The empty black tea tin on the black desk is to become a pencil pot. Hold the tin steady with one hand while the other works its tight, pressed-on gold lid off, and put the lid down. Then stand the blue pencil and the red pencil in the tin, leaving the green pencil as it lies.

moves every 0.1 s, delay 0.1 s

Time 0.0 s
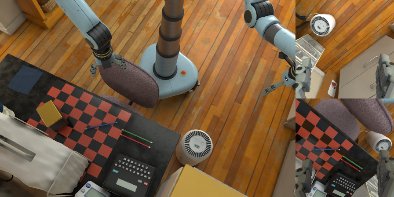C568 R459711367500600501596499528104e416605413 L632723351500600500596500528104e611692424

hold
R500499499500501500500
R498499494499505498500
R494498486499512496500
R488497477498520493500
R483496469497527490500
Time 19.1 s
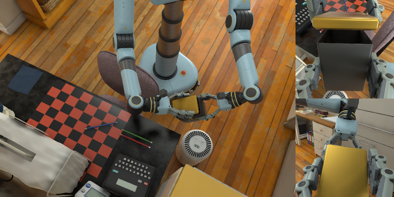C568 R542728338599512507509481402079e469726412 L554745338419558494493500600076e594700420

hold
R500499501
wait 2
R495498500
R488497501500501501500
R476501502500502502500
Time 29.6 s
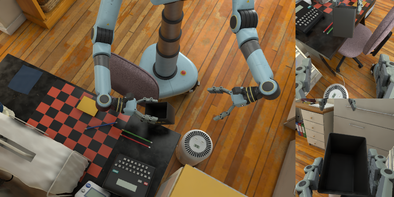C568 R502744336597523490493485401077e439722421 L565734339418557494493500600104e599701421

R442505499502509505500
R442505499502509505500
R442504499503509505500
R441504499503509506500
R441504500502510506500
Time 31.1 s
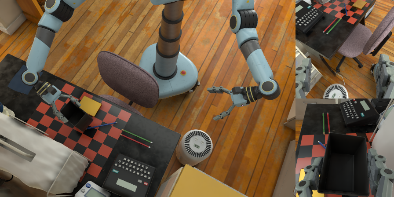C568 R409752335566554447444488418077e403692433 L565734339418557494493500600104e599701421

R449515512502513507500
R456517513502512506500
R469519511502508504500
R483520507502505502500
R494518503
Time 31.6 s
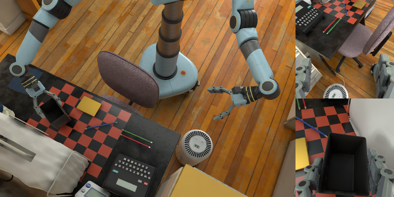C568 R386760340550561438431484429077e404693432 L565734339418557494493500600104e599701421

R499514502
R501508501
R502505500
R501502500
hold
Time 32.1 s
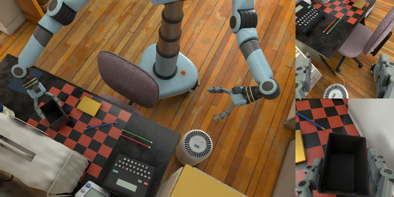C568 R385765341549561438430484430077e407696429 L565734339418557494493500600104e599701421

hold
R501501501501500500517
hold
R501501500
hold
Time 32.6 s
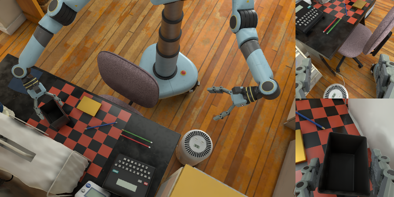C568 R386766341549561438430484430096e407696429 L565734339418557494493500600104e599701421

hold
hold
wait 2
R500492500
R501485499500499501497
R507478497501496502500
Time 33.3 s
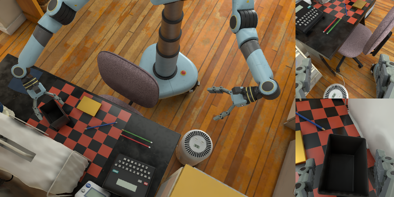C568 R386763340549562438431484429094e405694431 L565734339418557494493500600104e599701421

R517476494502492504490
R531482490504486508500
R543493489506481512486
R549504490507479514500
R550512492508480516486 L500500500
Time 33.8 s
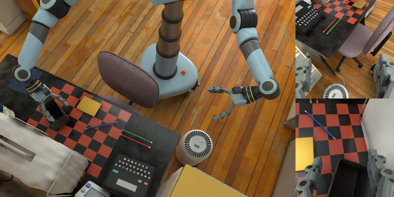C568 R403757336551575457455481413074e403690431 L565734339418557494493500600104e599701421

R550516494508481517500
R550519496508481517486
R551520497509482518500
R552520497508482519485
R552519498508483520500
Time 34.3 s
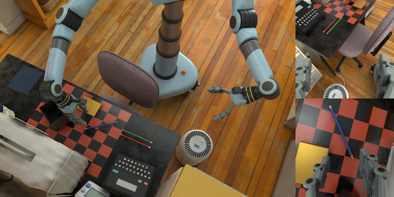C568 R430767334532593484492486401048e417706422 L565735339418557494493500600104e599701421

R552519499508484520486
R549516499507485519500
R545514500506487517494
R533510501504490513500
R521507502503494508500
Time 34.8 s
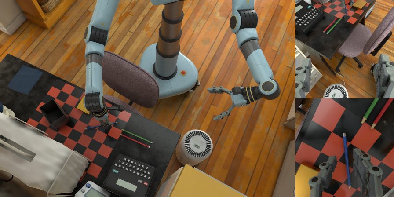C568 R453775333503600499519498402031e444720414 L565735339418557494493500600104e599701421

R509503502502497504500
hold
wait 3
R499500501
R499501501
hold
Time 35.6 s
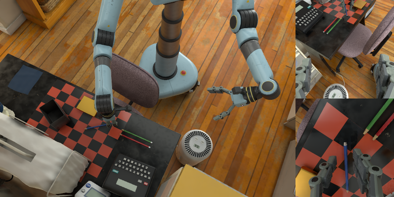C568 R455776334500600500521500402031e447721413 L565735339418557494493500600104e599701421

hold
hold
R498504500
R495510500
R493516500499499500500
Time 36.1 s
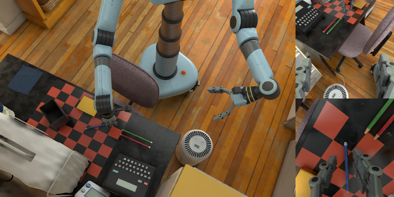C568 R454778334500600500521500402031e447721413 L565734339418557494493500600104e599701421

R493519500
R495519500
R498516500500500500500
R500512500
R500507501
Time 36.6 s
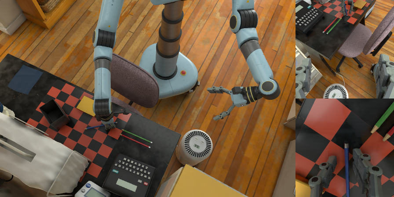C568 R452786333500600500522500402031e448721413 L565734339418557494493500600104e599701421

R500507501500500500490
R500507501500500500490
R500507501500500500490
R500507502501500501474
hold
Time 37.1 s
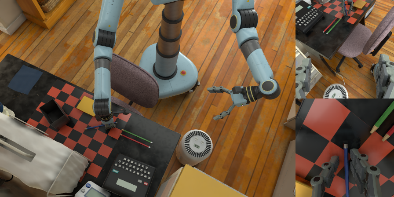C568 R452786333501600499522499402016e448721413 L565734339418557494493500600104e599701421

hold
hold
hold
hold
hold
R499500504
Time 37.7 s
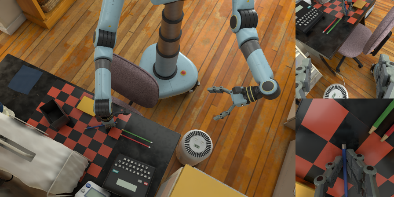C568 R452786333500600499522499402006e449721413 L565734339418557494493500600104e599701421

R498493504501499501500
R496482502501496502500
R493474503503492503500
R485474506505485505500
R478477508506479507500
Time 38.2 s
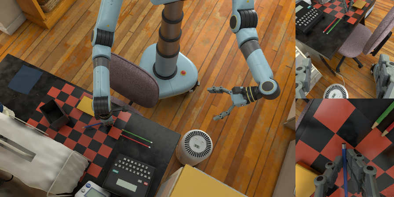C568 R449778335495600503534504406006e445720413 L565734339418557494493500600104e599701421

R473479510507476508500
R471480511508475510500
R471481511509474510500
R471481510510474510500
R472481509510475510500
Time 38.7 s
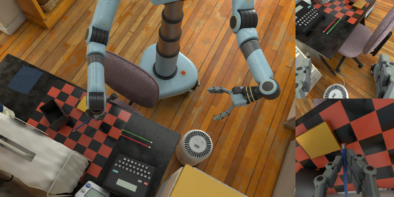C568 R434768340476597510570524432006e440718414 L565734339418557494493500600104e599701421

R473481508509475509500
R474481507510474509500
R475481506511474509500
R475481504511475509500
R474481503512476508500
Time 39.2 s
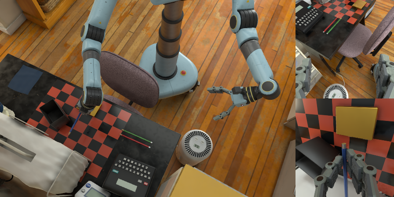C568 R420758343456589510586545476006e435716416 L565735339418557494493500600104e599701421

R474481502513476509500
R473481502513477510500
R473481502514477510500
R471479502515478511500
R471478502516479512500
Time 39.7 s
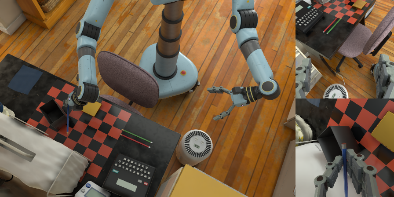C568 R406748344438578508577559524006e430714418 L565735339418557494493500600104e599701421

R471477502516480512500
R471476502517481513500
R472475502517482514500
R474475502518483515500
R477475502519484515500
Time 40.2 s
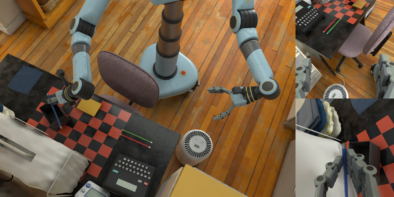C568 R391736345419559504547560565006e424712421 L565735339418557494493500600104e599701421

R480476501519484515500
R482477500519485515500
R484480501520486515500
R486482500520486515500
R488486500520486514500
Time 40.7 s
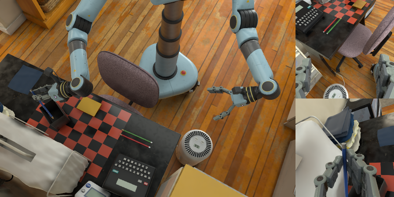C568 R381725345406534496511540591006e420710425 L565735339418557494493500600104e599701421

R488490500521487514500
R487493500521487513500
R488496500520488512500
R490499501515491510500
R493500501510494507500
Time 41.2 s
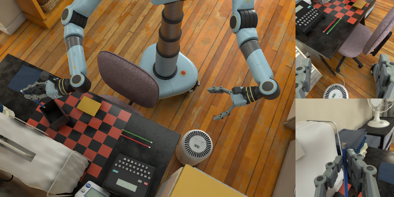C568 R375722345403516484485505599006e415709432 L565734339418557494493500600104e599701421

R497500500505497503500
R499500501
hold
hold
hold
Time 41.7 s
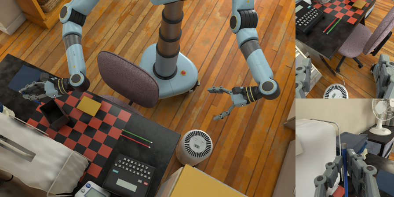C568 R374722345403514482482500598006e414708433 L565735339418557494493500600104e599701421

hold
R501499500
hold
hold
R500499500
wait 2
R500507501
R500517501
R500531500
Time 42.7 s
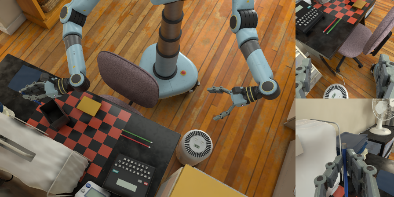C568 R374724345403514482482500598006e416710433 L565734339418557494493500600104e599701421

R500540500501500500500
R501545501
R501543501
R501536501
R501528501
